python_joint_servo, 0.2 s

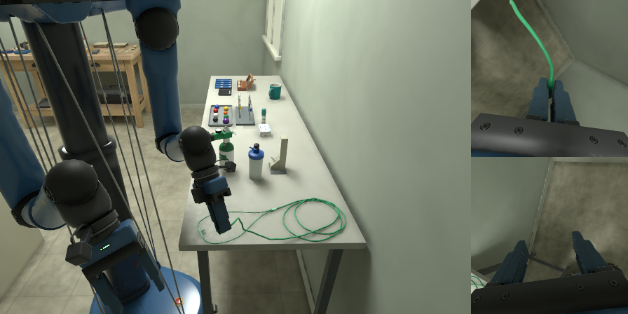R joints -14 7 125 -1 -99 -149, 531 -108 246, 53 11 -84, -23 -94 -27, 68. L joints -14 -10 132 -4 -91 -78, 453 141 190, 52 -5 -85, 85 1 53, 11. Torso joints 790. Base. Camera 877 -179 715, -65 55 -52, 65 76 0
right.servo_j([-0.244, 0.124, 2.184, -0.019, -1.735, -2.596])
right.gripper.move(0.068)
left.servo_j([-0.244, -0.172, 2.312, -0.077, -1.588, -1.355])
left.gripper.move(0.011)
torso.move(0.790)
base.move(0.000, 0.000, 0.000)

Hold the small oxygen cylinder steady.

right.servo_j([-0.246, 0.122, 2.189, -0.021, -1.737, -2.595])
left.servo_j([-0.244, -0.176, 2.317, -0.076, -1.587, -1.355])
left.gripper.move(0.000)
base.move(-0.007, -0.002, 0.042)
